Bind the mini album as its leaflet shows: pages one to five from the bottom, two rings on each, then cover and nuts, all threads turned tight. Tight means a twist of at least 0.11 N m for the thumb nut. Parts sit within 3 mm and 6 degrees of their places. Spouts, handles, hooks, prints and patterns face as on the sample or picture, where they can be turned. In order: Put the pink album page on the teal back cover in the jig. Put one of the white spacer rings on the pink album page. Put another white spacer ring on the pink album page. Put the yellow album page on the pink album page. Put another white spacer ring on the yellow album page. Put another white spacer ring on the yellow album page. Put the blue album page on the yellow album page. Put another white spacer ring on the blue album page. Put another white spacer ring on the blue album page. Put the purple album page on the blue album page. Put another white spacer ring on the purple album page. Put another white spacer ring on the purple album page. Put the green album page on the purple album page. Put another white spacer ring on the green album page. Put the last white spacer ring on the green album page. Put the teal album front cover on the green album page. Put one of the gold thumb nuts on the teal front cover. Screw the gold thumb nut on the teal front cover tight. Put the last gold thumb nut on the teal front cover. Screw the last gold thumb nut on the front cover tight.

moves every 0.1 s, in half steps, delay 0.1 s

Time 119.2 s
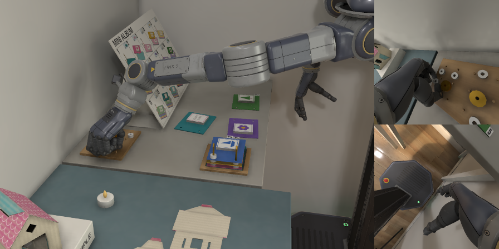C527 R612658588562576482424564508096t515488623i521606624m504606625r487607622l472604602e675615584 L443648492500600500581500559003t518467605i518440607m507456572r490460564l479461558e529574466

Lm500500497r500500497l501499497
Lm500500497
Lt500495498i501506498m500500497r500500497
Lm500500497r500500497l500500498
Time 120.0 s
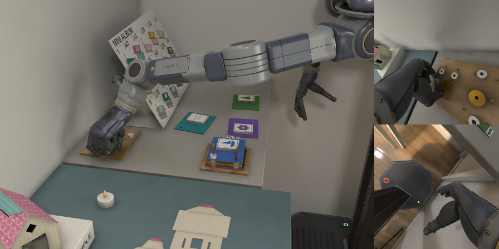C527 R612658588562576482424564508096t515488623i521606624m504606625r487607622l472604602e675615584 L443646492500600500581500559003t518466606i519441608m507456565r490459558l479460552e529573466

L506426499i501506497m500499498r500499499l500499499e502456488
L528426497
L551434492
L577458486500502498500r500499499l500499499
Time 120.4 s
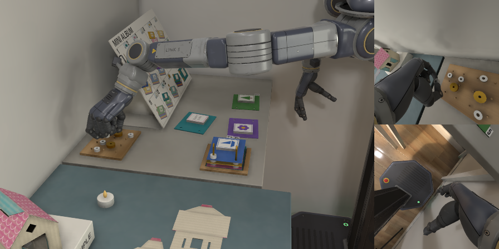C527 R612658588562576482424564508096t515488623i521606624m504606625r487607622l472604602e675615584 L447631492500600500581500559004t518466606i519441608m507455563r490458557l478459551e532563459

L597482482e544470434
L604496481e548474436
L607498483500502500500e551482439
L605498485e552482445
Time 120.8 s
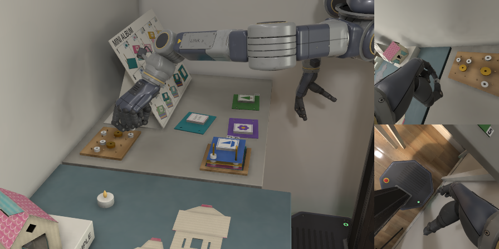C527 R612658588562576482424564509096t515488623i521606624m504606625r487607622l472604602e675615584 L467627488500600500582500558004t518466606i519441608m507455563r490458556l478458551e542557445

L607500483500502498500e554486449
L607500483500502498500e557484453
L605498483e557482459
L607498483500502498500e560486460
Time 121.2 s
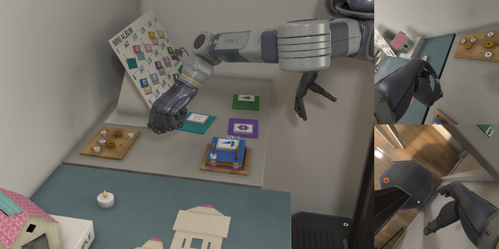C527 R612658588563576482424564508096t515488623i521606624m504606625r487607622l472604602e675616584 L490627484499600500583501556004t518466606i519441608m507455563r490458556l478458551e555554434

L607498483e564486462
L605500483e564488466
L603498483500502498500e568488467
L593498486e565488472
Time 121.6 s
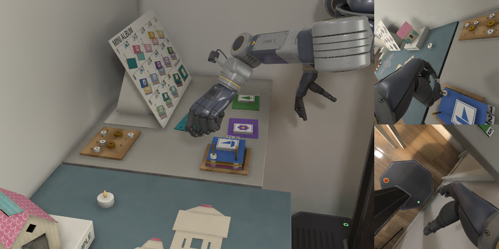C527 R612658588562576482424564509096t515488623i521606624m504606625r487607622l472604602e674616584 L513627480500600499583500555004t518466606i519441608m507455563r490458556l478458551e569551427

L579502488500502500500e558492481
L552512494e536502485
L524518499e511510493
L508514501e500508496
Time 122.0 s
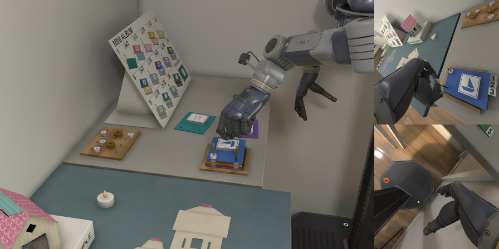C527 R612658588562576482424564509096t515488623i521606624m504606625r487607622l472604602e674616584 L527628477500600500584501554004t518466606i519441608m507455563r490458556l478458551e578551424

hold
hold
hold
L500506500
